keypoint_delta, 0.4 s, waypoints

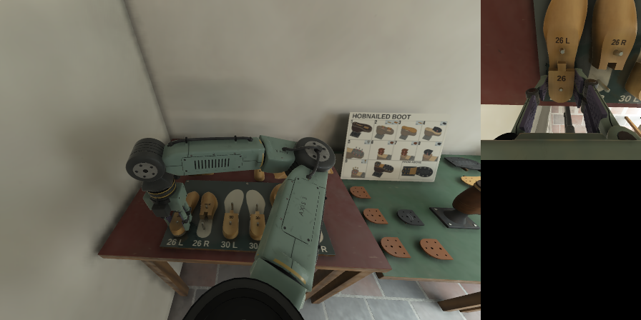R -189 466 257, 0 100 0, 100 0 -2, 43. Base. Camera 1351, 0 65 76, 100 0 0

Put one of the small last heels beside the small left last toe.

R500510500509500500491500500 B500500500
